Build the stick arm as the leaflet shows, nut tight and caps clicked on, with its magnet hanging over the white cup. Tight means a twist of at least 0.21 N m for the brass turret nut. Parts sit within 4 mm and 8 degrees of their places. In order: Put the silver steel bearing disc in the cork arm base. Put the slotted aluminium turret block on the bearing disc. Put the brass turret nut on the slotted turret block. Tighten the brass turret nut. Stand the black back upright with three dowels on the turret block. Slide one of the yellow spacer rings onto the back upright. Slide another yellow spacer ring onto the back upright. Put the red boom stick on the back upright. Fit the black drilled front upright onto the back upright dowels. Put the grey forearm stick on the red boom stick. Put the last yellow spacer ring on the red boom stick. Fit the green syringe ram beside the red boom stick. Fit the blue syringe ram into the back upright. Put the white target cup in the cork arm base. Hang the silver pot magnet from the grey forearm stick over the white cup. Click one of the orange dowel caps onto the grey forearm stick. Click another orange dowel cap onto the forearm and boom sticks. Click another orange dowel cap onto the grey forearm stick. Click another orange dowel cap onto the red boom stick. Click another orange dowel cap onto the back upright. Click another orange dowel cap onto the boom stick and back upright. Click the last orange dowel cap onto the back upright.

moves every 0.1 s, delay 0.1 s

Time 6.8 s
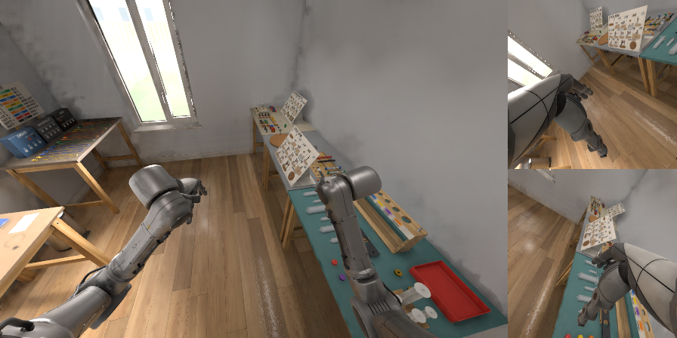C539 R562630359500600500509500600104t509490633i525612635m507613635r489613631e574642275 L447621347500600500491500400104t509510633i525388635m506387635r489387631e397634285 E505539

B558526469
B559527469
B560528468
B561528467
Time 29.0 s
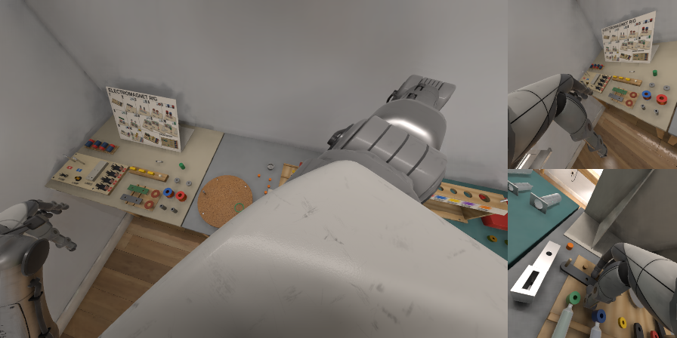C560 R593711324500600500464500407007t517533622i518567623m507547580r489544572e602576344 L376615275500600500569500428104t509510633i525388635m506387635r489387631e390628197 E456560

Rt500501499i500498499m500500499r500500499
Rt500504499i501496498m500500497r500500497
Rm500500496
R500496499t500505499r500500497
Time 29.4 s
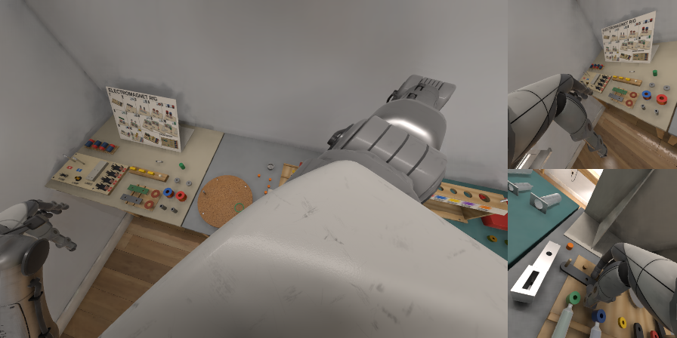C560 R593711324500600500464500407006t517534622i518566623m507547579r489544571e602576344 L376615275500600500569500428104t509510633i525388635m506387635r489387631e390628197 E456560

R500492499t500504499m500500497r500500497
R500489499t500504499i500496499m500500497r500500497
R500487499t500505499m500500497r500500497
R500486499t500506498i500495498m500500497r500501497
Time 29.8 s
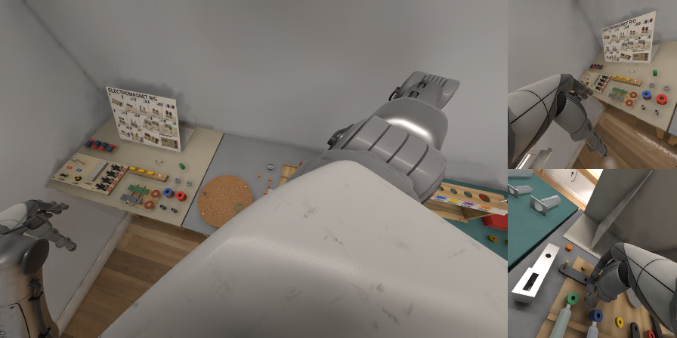C560 R593708324500600500465500407005t517535622i519565623m507547575r489544567e602573345 L376615275500600500569500428104t509510633i525388635m506387635r489387631e390628197 E456560

R500487499t500507498i501494498m500500497r500501497
R499492498t500507498m500500497r500501497
R500497499t500507498m500500497
Rt500506498i501493497m500501498r500501498
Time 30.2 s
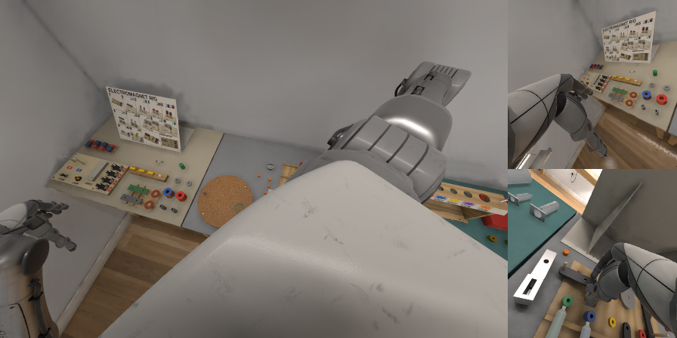C560 R593704324500600500465500406004t517536622i518566624m507547571r489545562e603569345 L376615275500600500569500428104t509510633i525388635m506387635r489387631e390628197 E456560

hold
Rt500506498m500501499r500501499
hold
hold
R499486500500497500500
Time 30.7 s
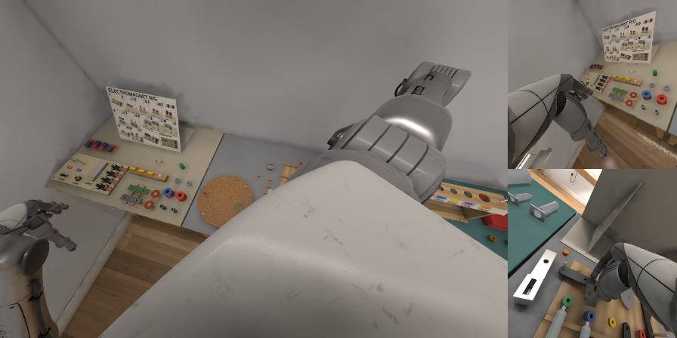C560 R593704324500600500465500407005t517536622i518566624m507548569r489546561e603569345 L376615275500600500569500428104t509510633i525388635m506387635r489387631e390628197 E456560

R497474502500493500500
R494470504500490500500
R491474506500488500500
R487481510500486500500
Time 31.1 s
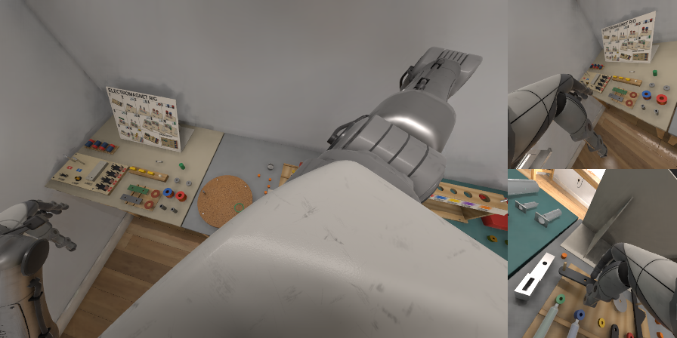C560 R592695325500600500473500404005t517536622i518566624m507548568r489546561e602561348 L376615275500600500569500428104t509510633i525388635m506387635r489387631e390628197 E456560

R483487514499485500500
R480491517499483500500
R478494519499481500500
R476495519500481499500
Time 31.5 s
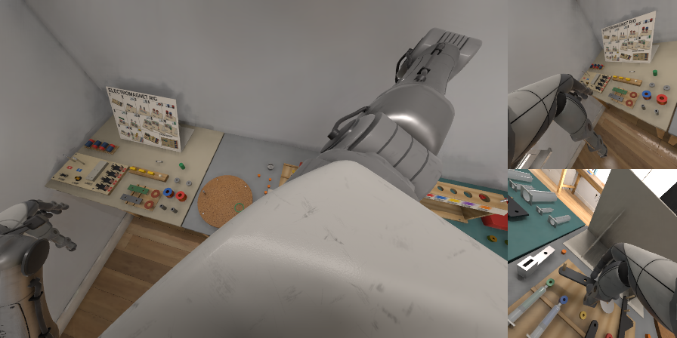C560 R585689331499600500496500400005t517536622i518566624m507548568r489546561e597556353 L376615275500600500569500428104t509510633i525388635m506387635r489387631e390628197 E456560

R476495519500481499500e478501517
R476494519500481499500
R476495520500482499500
R477496519500482499500
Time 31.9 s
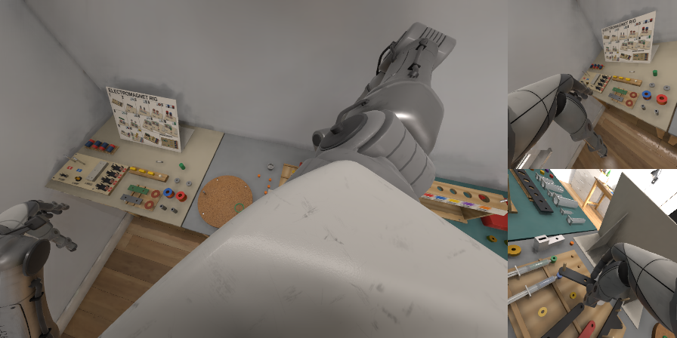C560 R575687340499600500524500403005t517536622i518566624m507548568r489546561e589557359 L376615275500600500569500428104t509510633i525388635m506387635r489387631e390628196 E456560

R477497519499481500500
R476498519500481500500
R476500519500481499500
R476501519500481499500
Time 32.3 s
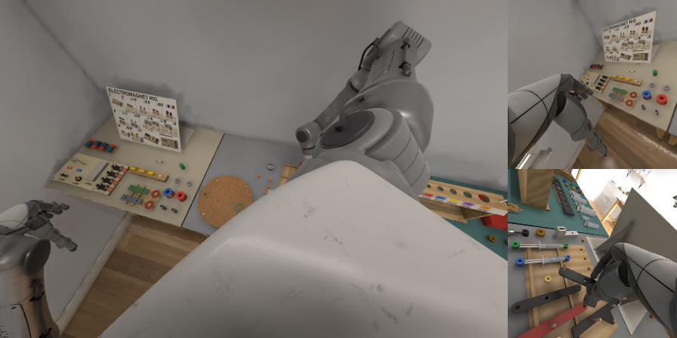C560 R564686350499600500553500415005t517536622i518566624m507548568r489546561e578559366 L376615275500600500569500428104t509510633i525388635m506387635r489387631e390628196 E456560

R476502519500482500500t500506498m500501499r500501499
R476504518500482500500t500506498
R476505518501481499500t500506498
R476505519501481499500t500506498
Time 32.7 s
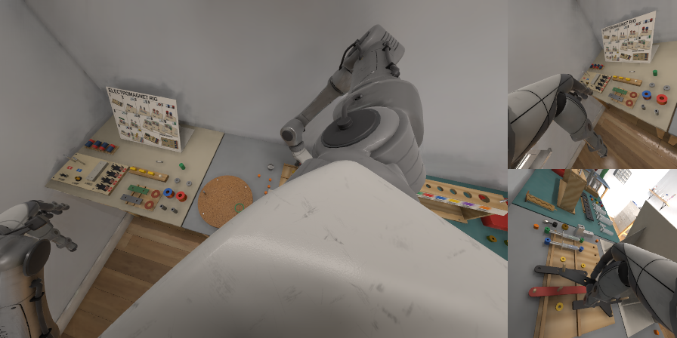C560 R555688357499600499572500430005t517536622i518566624m507549568r489547560e571562369 L376615275500600500569500428104t509510633i525388635m506387635r489387631e390628196 E456560

R476505519501481500500t500506498e471508509
R478506517500482500500t500506498e471508508
R480507515500484500500t500506498
R485511511501487500500t500506498
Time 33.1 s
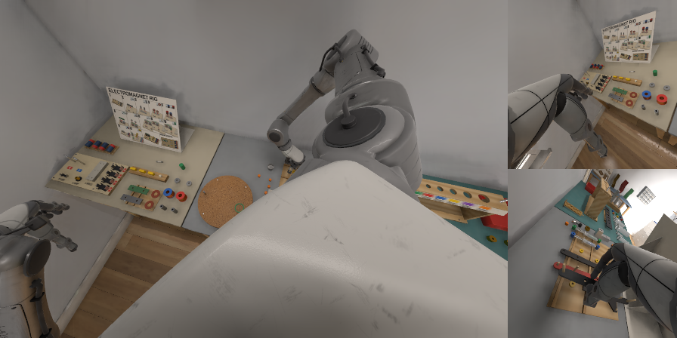C560 R544691367500600499590500456005t517536622i518566624m507549568r489547560e557567373 L376615275500600500569500428104t509510633i525388635m506387635r489387631e391628196 E456560

R491515507501490500500t500506498
R496518502501493500500t500506498
R498519500501495500500t500506498
R499519499501496500500t500506498
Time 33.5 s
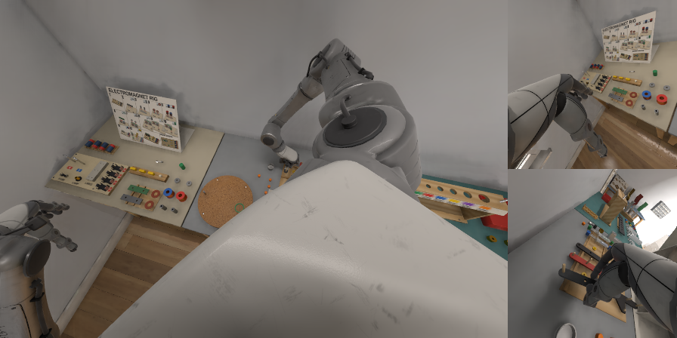C560 R541697370500600499595500467005t517536622i518566624m507549568r489547560e553572373 L376615275500600500569500428104t509510633i525388635m506387635r489387631e391628196 E456560

R500517499500497500500t500506498
R500513498500498500500t500506498
R500509498t499506498
R500506499t499506498
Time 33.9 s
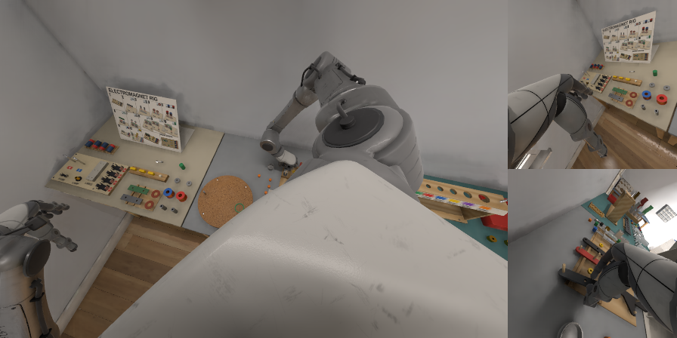C560 R541705370500600499596500472005t517536622i518566624m507549568r489547560e549579372 L376615275500600500569500428104t509510633i525388635m506387635r489387631e391628196 E456560

R500505499t499506498
R500505499t499506498
R500505499t499506498
R500503499t499506498
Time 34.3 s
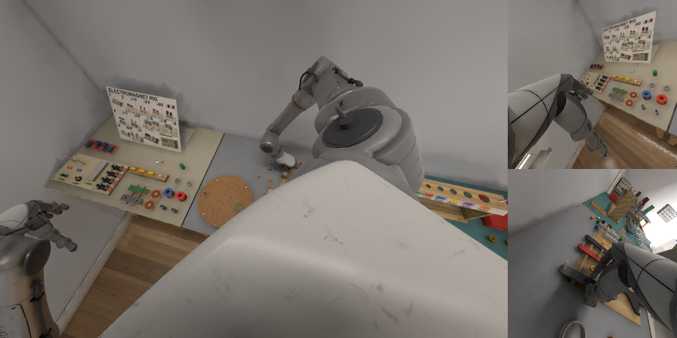C560 R541708370500600499596500472005t517536622i518565624m507549568r489547560e548581372 L376615275500600500569500428104t509510633i525388635m506387635r489387631e391628196 E456560

Rt500505499i501495498
Rt500502500i500498500
Rt500500499i500501500
Rt500499499
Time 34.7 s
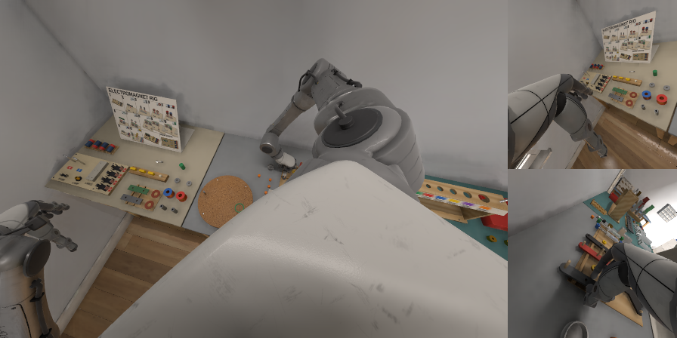C560 R541709370500600499596500472005t517535623i518565623m507549568r489547560e548582371 L376615275500600500569500428104t509510633i525388635m506387635r489387631e391628196 E456560

Ri500502500
Rt500498500i500502500
Rt499496500i499504500
Rt499493500i499506500m500499505r500498504
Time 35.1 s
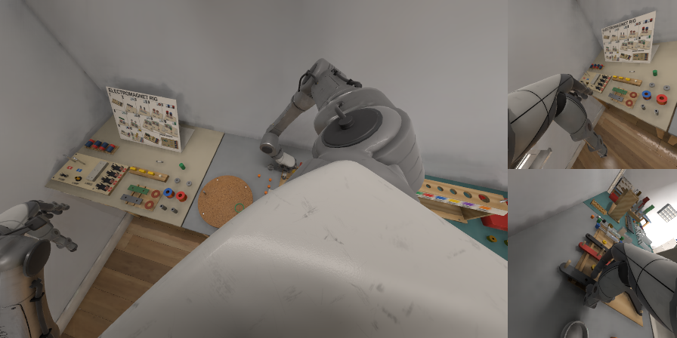C560 R541709370500600499596500472008t517534622i518567623m507549568r489547560e548582371 L376615275500600500569500428104t509510633i525388635m506387635r489387631e391628196 E456560

Rt499492500i499508500m500499506r500499505
Rm500500506r500499506
Rm500500506r500499506
Rm500500506r500499505
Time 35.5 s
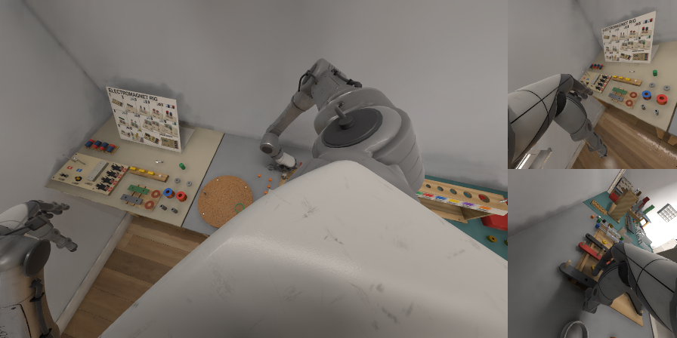C560 R541709370500600499596500472019t516527622i517575623m507548573r489546565e548582371 L376615275500600500569500428104t509510633i525388635m506387635r489387631e391628196 E456560

Rm500499505r500498504
R500495498r500499503
R500490498
R500484499m500500501
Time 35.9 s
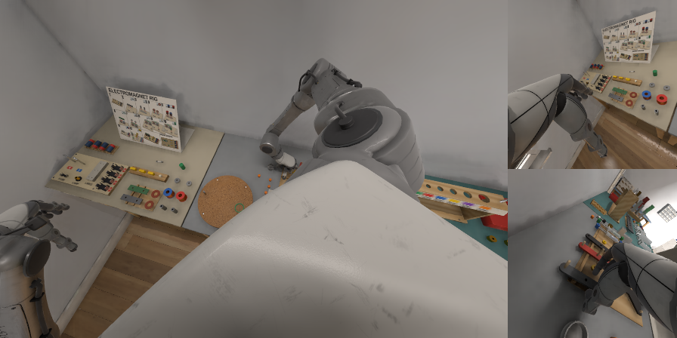C560 R541707370500600500596500472020t516526622i517576623m507547580r489544571e549580372 L376615275500600500569500428104t509510633i525388635m506387635r489387631e391628196 E456560

R501480499
R501476499
R500475499
R500483499
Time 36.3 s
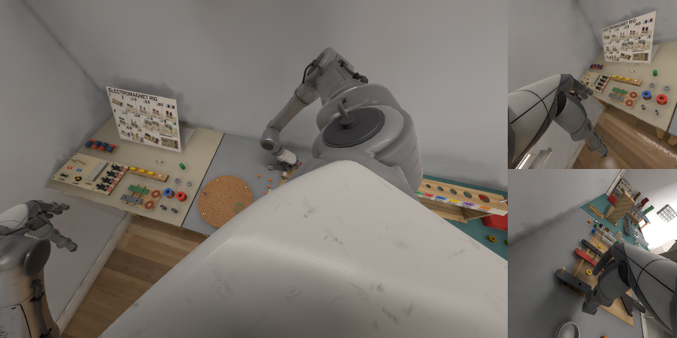C560 R541700370500600500596500472020t516526622i517576623m507547580r489544571e551574373 L376615275500600500569500428104t509510633i525388635m506387635r489387631e391628196 E456560

hold
hold
hold
R501485496500504500500
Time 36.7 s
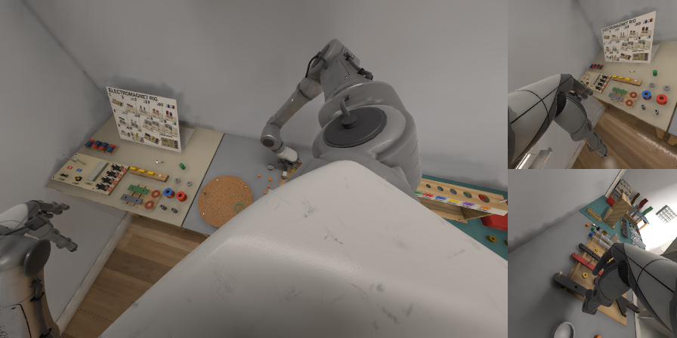C560 R541696370500600500596500472020t516526622i517576623m507547580r489544571e553571374 L376615275500600500569500428104t509510633i525388635m506387635r489387631e391628196 E456560

R504472492500509501500t500498500i500502500
R507472487500514502500t499494500i499506500
R510480482499517503500t498491502i499509502
R512488479498518502500t498490506i499510506e519487496
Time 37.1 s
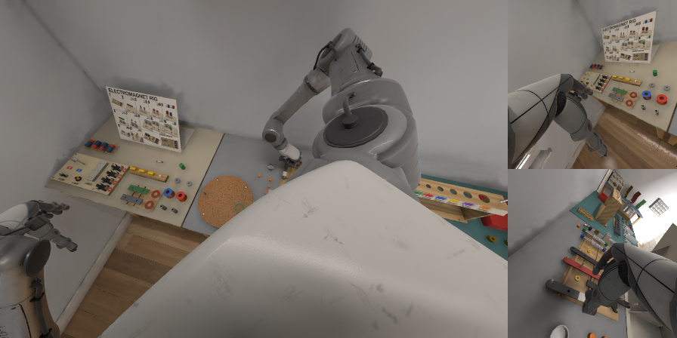C560 R542688367498600500592501461023t515524622i517578623m507547580r489544571e559564373 L376615275500600500569500428104t509510633i525388635m506387635r489387631e391628196 E456560

R512492477498518502500t498492505e518491495
R513495474499518502500t499494504
R515497470499519502500t500499501
R516499466499519501500
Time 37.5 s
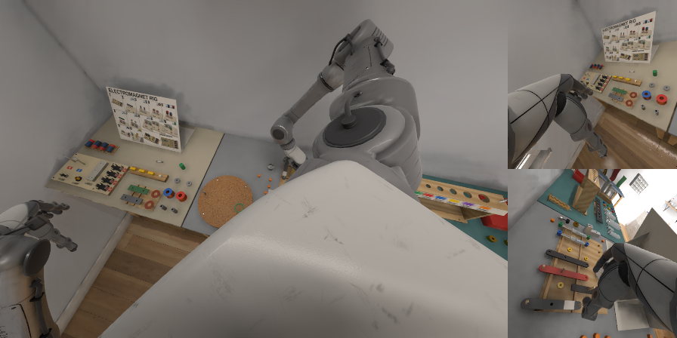C560 R548684356495600499576503435039t513512628i516588629m507547580r489544571e570560370 L376615275500600500569500428104t509510633i525388635m506387635r489387631e391628196 E456560

R517502463499518500500
R515504463499518499500
R513505464499519498500
R511506466500518498500
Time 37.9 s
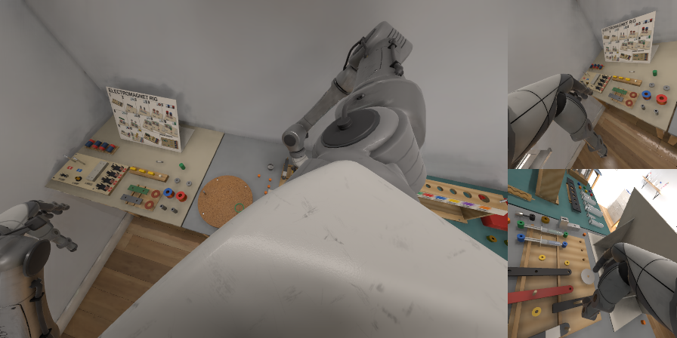C560 R554686341496600500556502417038t513514628i516588629m507547580r489544571e577561366 L376615275500600500569500428104t509510633i525388635m506387635r489387631e390628197 E456560

R510509468500518498500
R509517471500518498500
R507525475499517498500
R505529484499511499500
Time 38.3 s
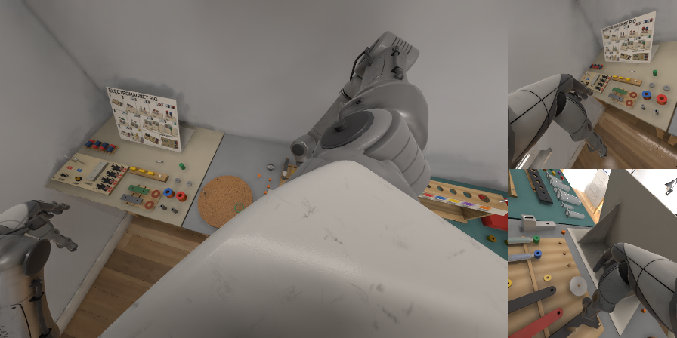C560 R558690330499600501534501406038t513513628i516588629m507547580r489544571e580564364 L376615275500600500569500428104t509510633i525388635m506387635r489387631e390628197 E456560

R502529493500505500500
R500518498
hold
hold
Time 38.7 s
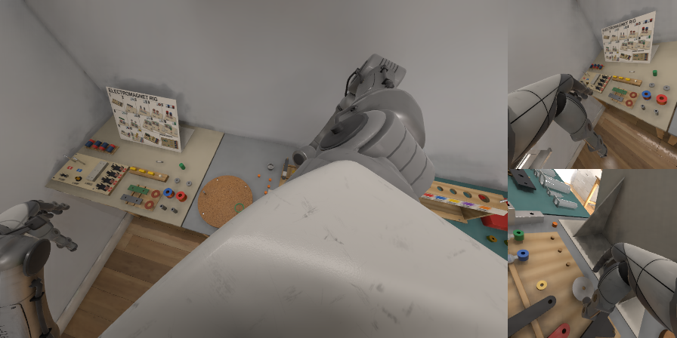C560 R559702326501600500524500403038t513513628i516588629m507547580r489544571e579574362 L376615275500600500569500428104t509510633i525388635m506387635r489387631e390628196 E456560

hold
hold
hold
R500506499
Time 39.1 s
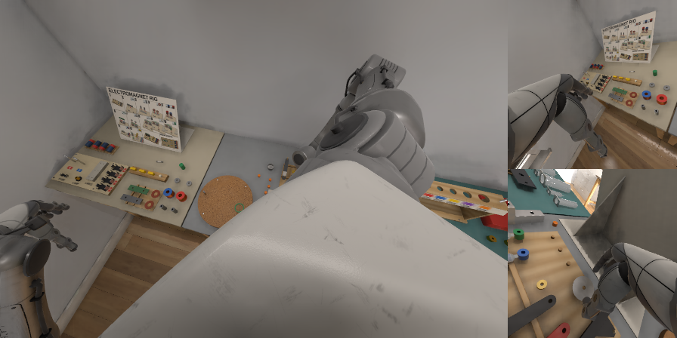C560 R559702326500600500524500403038t513513628i516588629m507547580r489544571e580574362 L376615275500600500569500428104t509510633i525388635m506387635r489387631e390628197 E456560

R500513499
R500514499
R500511499
R500509499e495507500
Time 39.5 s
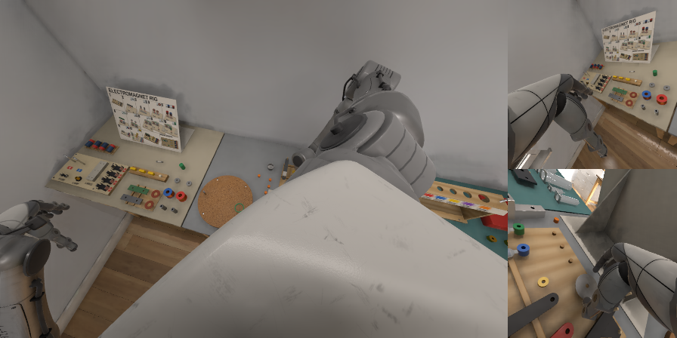C560 R559706326500600500524500403038t513513628i516588629m507547580r489544571e579578362 L376615275500600500569500428104t509510633i525388635m506387635r489387631e390628197 E456560

R500507498e495505501
hold
R500500499
hold
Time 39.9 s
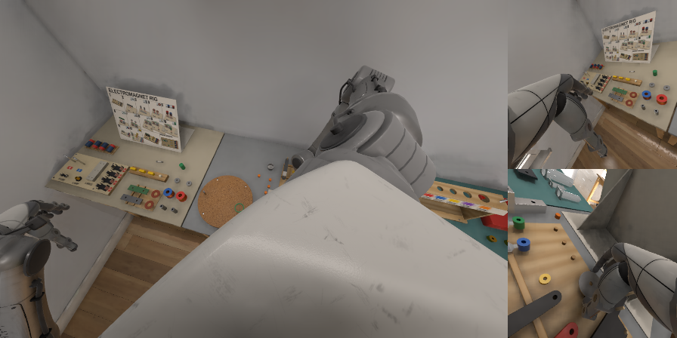C560 R559709326500600500524500403038t513513628i516588629m507547580r489544571e577581362 L376615275500600500569500428104t509510633i525388635m506387635r489387631e390628197 E456560

Rt500502498i500499498
Rt501506494i500496495
Ri500496495
Ri500495496
Ri500495498
Ri501495499
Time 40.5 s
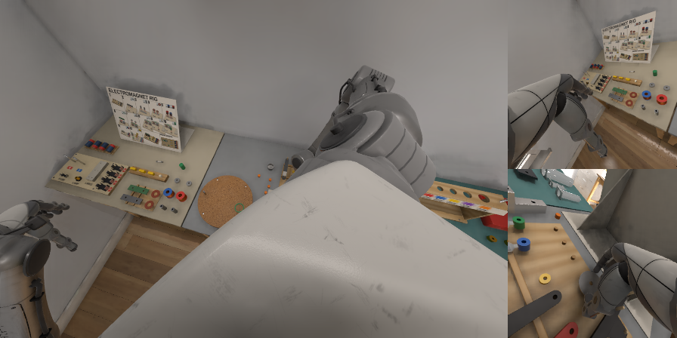C560 R559709326500600500524500403029t515519622i516582624m507547580r489544571e577581362 L376615275500600500569500428104t509510633i525388635m506387635r489387631e390628197 E456560

Rt500501500i501495500
Rt499501503i500498500
Rt500507502i501493498m500500497r500500498
Rt501513500i502489496r500500497
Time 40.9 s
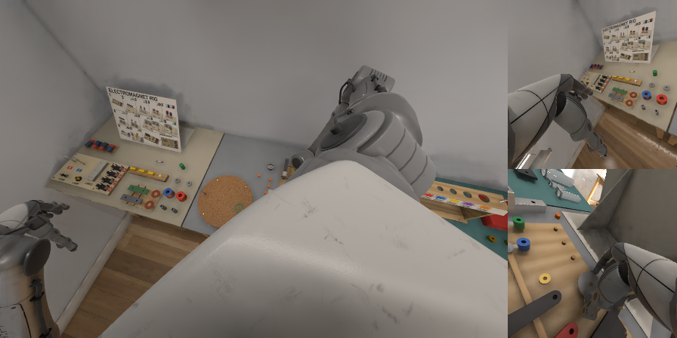C560 R559709326500600500524500403029t514518623i517579624m507547580r489544571e577581362 L376615275500600500569500428104t509510633i525388635m506387635r489387631e390628197 E456560

Rt501515498i502488496m500500496r500500497
Rt501516496i502486496m500500497r500500497
R500500499t501515496m500500497r500500497
R500499499t501515496m500500497r500500497
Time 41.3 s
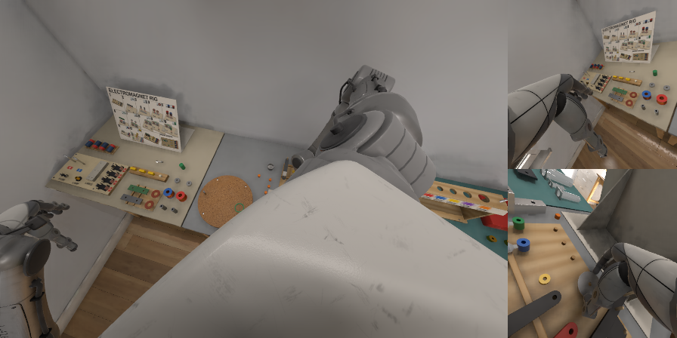C560 R559709326500600500524500403029t514519624i517579623m507547576r489544568e577580362 L376615275500600500569500428104t509510633i525388635m506387635r489387631e390628197 E456560

Rt501515496i502486496m500500497r500500497
R500498499t501515497m500500497r500501497
R500497499t501515497m500500497r500501497
R500492499t501515497m500500497r500501497
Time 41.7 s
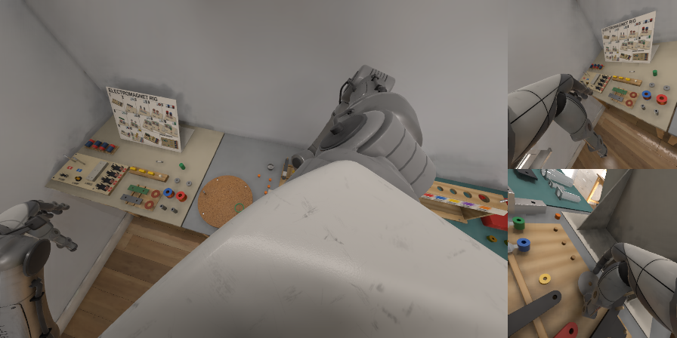C560 R559709326500600500524500403029t514519624i517580624m507547572r489544564e577580362 L376615275500600500569500428104t509510633i525388635m506387635r489387631e390628197 E456560

R500486498t501515497m500500497r500501498
R500483499t501515497m500501497r500501498
R500485499t501515497r500502499
R500490499t501515497
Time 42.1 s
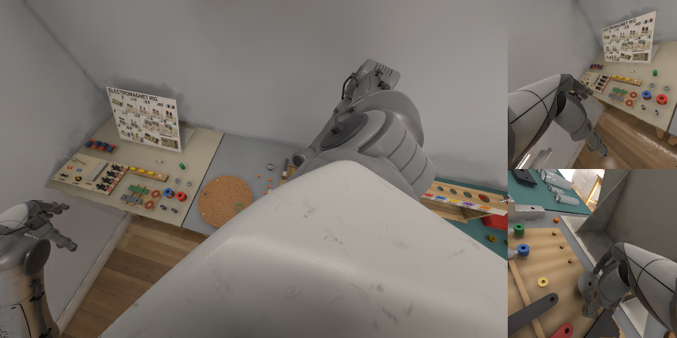C560 R559704326500600500524500403029t514519624i517580624m507548569r489545561e578576362 L376615275500600500569500428104t509510633i525388635m506387635r489387631e390628197 E456560

Rt501515497
Rt501515497
Rt501515496
Rt501515496
Rt501515496
